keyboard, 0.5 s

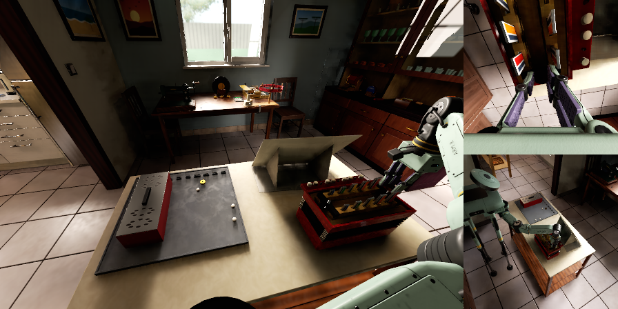R 532 378 355, 0 100 0, 1 0 100, 22. Base. Camera 571, 0 58 82, 100 0 0

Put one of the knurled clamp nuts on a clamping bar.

> d1 f1 x6
